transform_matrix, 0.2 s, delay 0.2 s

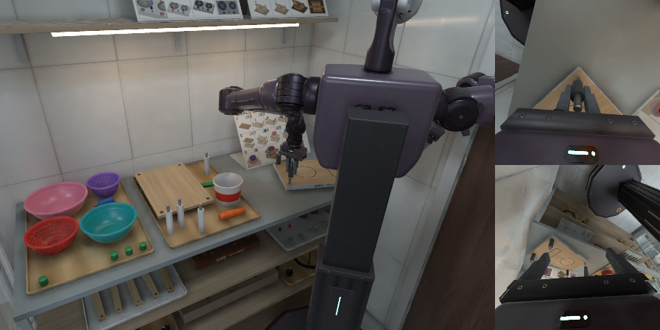R 342 -230 298, 8 41 -91, -98 17 0, 110. L 390 229 100, 0 0 -100, 39 92 0, 23. Base. Camera -912 124 823, 86 20 -48, 24 -97 2
right matrix: -0.158 -0.985 0.076 0.342 -0.893 0.175 0.415 -0.230 -0.422 -0.002 -0.907 0.298; gripper: 0.110
left matrix: -0.922 0.388 0.002 0.390 0.388 0.922 -0.001 0.229 -0.003 0.000 -1.000 0.100; gripper: 0.023
base: 0.000 0.000 0.000

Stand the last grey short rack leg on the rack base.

right matrix: -0.158 -0.985 0.075 0.342 -0.893 0.175 0.414 -0.230 -0.421 -0.002 -0.907 0.298
left matrix: -0.923 0.386 0.002 0.391 0.386 0.923 -0.001 0.229 -0.003 0.000 -1.000 0.090; gripper: 0.001
